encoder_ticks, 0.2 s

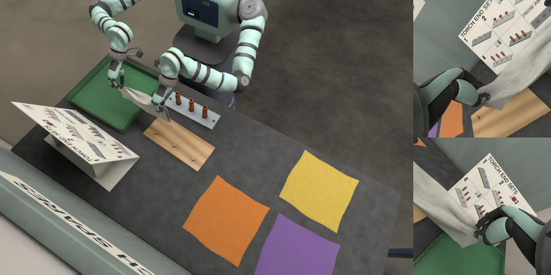R joints 72 46 -48 103 85 -112 100, 556 -125 202, 0 0 -100, 100 -3 0, 0, tips 14 34 103, 20 47 104, 4 46 105. L joints 66 30 -34 97 78 -124 93, 565 82 201, 0 0 -100, -100 4 0, 0, tips 13 -35 103, 18 -45 105, 3 -45 104. Torso joints 278. Base. Camera 945 479 1028, -38 -19 -91, -48 88 2
2869,2567,1507,3217,3012,770,3182,0,14,34,103,20,47,104,4,46,105,2802,2386,1660,3152,2935,641,3105,0,13,-35,103,18,-45,105,3,-45,104,278,0,0,2048

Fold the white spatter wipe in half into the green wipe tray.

2870,2566,1506,3218,3012,769,3184,0,16,55,93,17,33,98,4,38,100,2801,2387,1660,3154,2936,641,3105,0,16,-59,91,16,-27,97,3,-39,101,278,-7,-55,2047
